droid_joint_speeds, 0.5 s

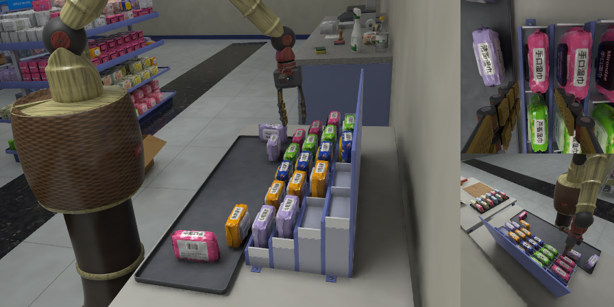R joints -19 43 27 68 -4 37 -62, 710 218 177, 9 -1 -100, 99 -10 9, 52. Torso joints 406. Base. Camera 780 -1194 678, -20 89 -40, 98 17 -10

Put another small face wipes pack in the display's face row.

[-0.18, 0.01, 0.10, 0.11, 0.11, -0.08, 0.04, 0.61, 0.000, 0.000, 0.000, 0.000]
